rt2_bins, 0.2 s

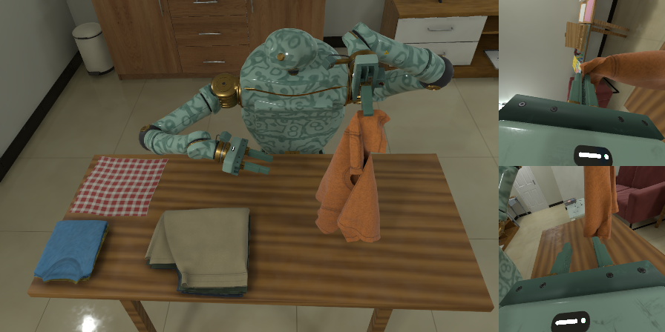R 524 -81 988, 16 96 -23, 99 -17 0, 40. L 634 157 1259, 95 -1 -31, -31 5 -95, 3. Base. Camera 1371 -23 1827, -70 -9 -70, -6 100 -7

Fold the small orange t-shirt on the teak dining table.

0 152 134 123 126 128 129 163 128 128 125 128 128 128 254 128 128 128
